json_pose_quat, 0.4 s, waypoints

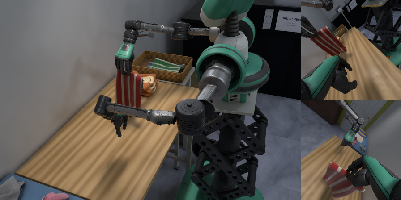R 475 136 305, 0 0 -100, 5 100 0, 0, tips 18 44 123, 24 58 126, 4 57 126, -13 52 122, -28 53 109. L 394 402 169, 0 -1 -100, -3 100 -1, 20, tips 15 -23 124, 15 -71 125, 7 -44 74, -10 -40 66, -22 -39 59. Base. Camera -97 1294 978, 31 -78 -55, -93 -35 -3
{"right": {"position": [0.475, 0.136, 0.305], "rotation": [0.001, 0.027, 1.000, 0.000], "gripper": 0.000, "thumb": [0.018, 0.044, 0.123], "index": [0.024, 0.058, 0.126], "middle": [0.004, 0.057, 0.126], "ring": [-0.013, 0.052, 0.122], "little": [-0.028, 0.053, 0.109]}, "left": {"position": [0.394, 0.402, 0.169], "rotation": [0.002, -0.016, 1.000, -0.003], "gripper": 0.020, "thumb": [0.015, -0.023, 0.124], "index": [0.015, -0.071, 0.125], "middle": [0.007, -0.044, 0.074], "ring": [-0.010, -0.040, 0.066], "little": [-0.022, -0.039, 0.059]}, "base": [0.000, 0.000, 0.000]}

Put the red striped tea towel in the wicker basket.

{"right": {"position": [0.505, -0.018, 0.336], "rotation": [-0.001, 0.241, 0.970, -0.001], "thumb": [0.020, 0.074, 0.106], "index": [0.020, 0.038, 0.117], "middle": [0.005, 0.047, 0.121]}, "left": {"thumb": [0.015, -0.022, 0.124], "middle": [0.007, -0.044, 0.073], "little": [-0.021, -0.039, 0.060]}}
